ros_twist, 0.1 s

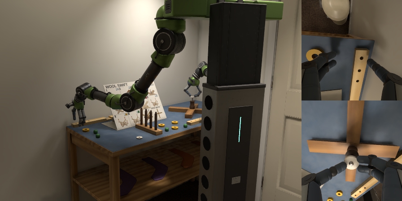R 720 -267 923, 0 4 -100, -47 -88 -4, 21, tips 0 -19 128, 12 19 131, -12 19 130. L 628 597 846, 15 6 -99, 93 34 16, 74, tips 0 46 145, 12 -45 147, -12 -45 146. Base. Camera -1122 770 1351, 91 -35 -21, -35 -94 0

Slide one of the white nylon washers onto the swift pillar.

right_twist: {linear: {x: 0.000, y: 0.000, z: -0.025}, angular: {x: 0.00, y: 0.00, z: 0.00}}
right_gripper: {position: 0.006}
right_thumb: {thumb_x: 0.000, thumb_y: 0.000, thumb_z: 0.000}
right_index: {index_x: 0.000, index_y: 0.000, index_z: 0.000}
right_middle: {middle_x: 0.000, middle_y: 0.000, middle_z: 0.000}
left_twist: {linear: {x: 0.000, y: 0.000, z: 0.000}, angular: {x: 0.00, y: 0.00, z: 0.00}}
left_gripper: {position: 0.075}
left_thumb: {thumb_x: 0.000, thumb_y: 0.000, thumb_z: 0.000}
left_index: {index_x: 0.000, index_y: 0.000, index_z: 0.000}
left_middle: {middle_x: 0.000, middle_y: 0.000, middle_z: 0.000}
cmd_vel: {linear: {x: 0.000, y: 0.000}, angular: {z: 0.00}}
